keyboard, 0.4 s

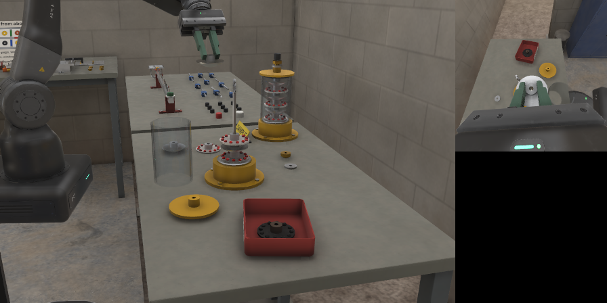R -44 158 1155, 23 71 -67, -94 -1 -33, 23. Base. Camera 475, 0 34 94, 100 0 0

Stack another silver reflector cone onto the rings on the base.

> d51 f13 s32 x11
